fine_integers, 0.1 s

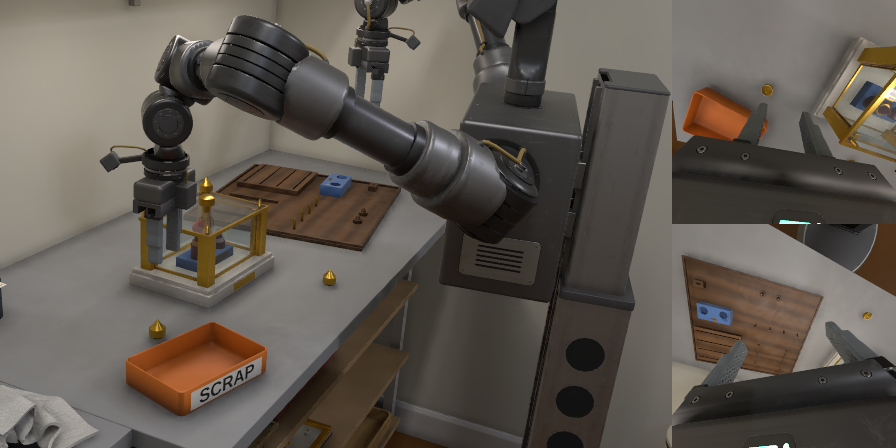R 366 -285 1083, 0 0 -100, -46 89 0, 110. L 548 289 935, 1 0 -100, -5 -100 0, 46. Base. Camera 47 1338 1423, 20 -91 -35, -97 -25 8
36582,-28525,108279,-7462,30509,52,11000,54827,28896,93469,31379,-756,163,4589,0,0,0

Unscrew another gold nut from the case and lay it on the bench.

36583,-28592,108279,-7459,30504,69,11000,55488,25744,96855,31081,-4301,155,4589,0,1,-2
